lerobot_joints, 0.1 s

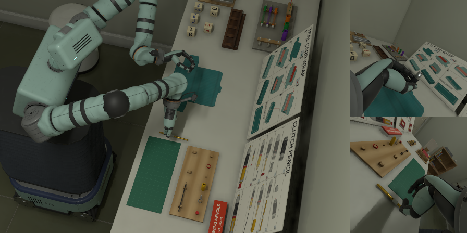R joints 141 22 -121 75 -98 116 -64, 563 -46 44, 0 0 -100, -4 -100 0, 8, tips 15 24 91, 15 54 91, 6 37 62. L joints 134 76 -124 142 48 -109 -119, 579 213 129, 87 -41 -26, -43 -90 0, 10, tips 13 -27 105, 18 -50 105, 3 -49 106. Torso joints 93. Base. Camera 791 -1051 1777, -11 52 -84, 97 24 2
{"right_j1.pos": 141.1, "right_j2.pos": 21.8, "right_j3.pos": -121.1, "right_j4.pos": 75.2, "right_j5.pos": -97.9, "right_j6.pos": 115.7, "right_j7.pos": -63.6, "right_grip.pos": 10, "right_thumb_x.pos": 14.7, "right_thumb_y.pos": 24.5, "right_thumb_z.pos": 90.6, "right_index_x.pos": 15.0, "right_index_y.pos": 54.0, "right_index_z.pos": 91.5, "right_middle_x.pos": 5.6, "right_middle_y.pos": 36.7, "right_middle_z.pos": 62.3, "left_j1.pos": 133.5, "left_j2.pos": 75.9, "left_j3.pos": -124.2, "left_j4.pos": 142.1, "left_j5.pos": 48.1, "left_j6.pos": -109.4, "left_j7.pos": -119.2, "left_grip.pos": 12, "left_thumb_x.pos": 12.7, "left_thumb_y.pos": -27.2, "left_thumb_z.pos": 105.2, "left_index_x.pos": 18.2, "left_index_y.pos": -50.1, "left_index_z.pos": 105.1, "left_middle_x.pos": 3.3, "left_middle_y.pos": -49.5, "left_middle_z.pos": 105.5, "t1.pos": 93.2, "forward.pos": 0.0, "left.pos": 0.0, "turn_left.pos": 0.0}

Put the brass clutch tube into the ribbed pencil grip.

{"right_j1.pos": 140.6, "right_j2.pos": 21.5, "right_j3.pos": -121.1, "right_j4.pos": 75.0, "right_j5.pos": -98.0, "right_j6.pos": 115.4, "right_j7.pos": -63.2, "right_grip.pos": 11, "right_thumb_x.pos": 14.7, "right_thumb_y.pos": 24.4, "right_thumb_z.pos": 90.3, "right_index_x.pos": 15.0, "right_index_y.pos": 53.1, "right_index_z.pos": 91.3, "right_middle_x.pos": 5.6, "right_middle_y.pos": 36.8, "right_middle_z.pos": 62.4, "left_j1.pos": 133.5, "left_j2.pos": 75.9, "left_j3.pos": -124.2, "left_j4.pos": 142.1, "left_j5.pos": 48.0, "left_j6.pos": -109.3, "left_j7.pos": -119.2, "left_grip.pos": 0, "left_thumb_x.pos": 14.1, "left_thumb_y.pos": -48.8, "left_thumb_z.pos": 96.9, "left_index_x.pos": 17.4, "left_index_y.pos": -39.3, "left_index_z.pos": 100.9, "left_middle_x.pos": 3.8, "left_middle_y.pos": -40.2, "left_middle_z.pos": 101.5, "t1.pos": 93.2, "forward.pos": 0.0, "left.pos": 0.3, "turn_left.pos": 0.0}
